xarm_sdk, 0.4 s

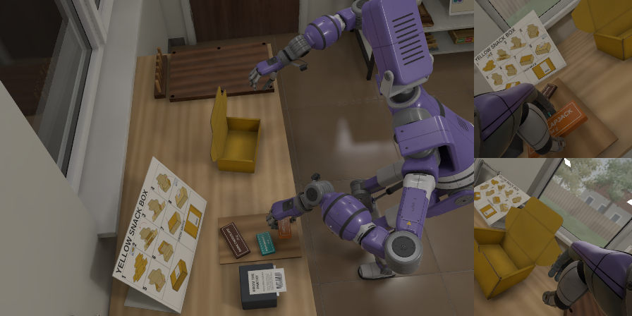R 547 -309 164, 36 11 -93, 89 27 37, 27, tips 15 26 124, 21 68 126, 4 68 125, -13 68 121. L 484 256 88, 0 0 -100, -100 3 0, 37, tips 15 -20 124, 21 -73 125, 4 -72 125, -13 -71 121. Base. Camera 537 999 1429, 6 -60 -80, -100 -1 -7
right.set_servo_cartesian([547.4, -308.8, 163.9, 158.0, 0.2, 107.2])
right.set_gripper_position(236)
right.move_thumb(14.9, 26.3, 124.3)
right.move_index(20.9, 67.8, 125.6)
right.move_middle(4.4, 68.0, 125.0)
right.move_ring(-12.9, 68.1, 121.1)
left.set_servo_cartesian([483.6, 255.5, 88.4, -179.9, -0.2, -91.6])
left.set_gripper_position(330)
left.move_thumb(15.3, -20.1, 124.3)
left.move_index(21.1, -72.6, 125.2)
left.move_middle(3.8, -72.1, 125.1)
left.move_ring(-12.6, -71.2, 121.3)
base.move(0.0, 0.0, 0.0)

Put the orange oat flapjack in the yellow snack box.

right.set_servo_cartesian([547.8, -308.9, 163.4, 158.1, 0.2, 107.2])
right.set_gripper_position(234)
right.move_thumb(15.0, 26.0, 124.3)
right.move_index(21.1, 67.4, 125.0)
right.move_middle(4.4, 67.5, 125.1)
right.move_ring(-12.9, 68.0, 121.1)
left.set_servo_cartesian([560.1, 186.3, 115.9, -180.1, -0.2, -94.8])
left.set_gripper_position(198)
left.move_thumb(15.4, -34.7, 121.3)
left.move_index(20.9, -64.0, 123.4)
left.move_middle(3.9, -67.9, 124.1)
left.move_ring(-12.0, -68.6, 121.2)
base.move(0.1, -0.1, 0.0)
